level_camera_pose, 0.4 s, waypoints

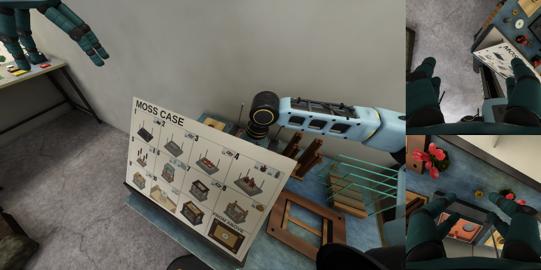R 155 452 299, 1 100 0, -100 1 8, 49, tips 19 -33 131, 19 32 131, -19 32 130, -19 -31 130. L -276 118 317, 0 100 0, 99 0 15, 112, tips 19 66 131, 19 -66 131, -19 -66 131, -19 66 131. Base. Head -8 48. Camera 599, 0 74 67, 100 0 0
R539613325501600500400501508049t500500500i500500500m500500500r500500500 L431529329500600500599500515112t500500500i500500500m500500500r500500500 B500500500 E500500

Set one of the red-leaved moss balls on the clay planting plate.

R516609336500600500446500584060t500495500i500507501m500506501r500493501
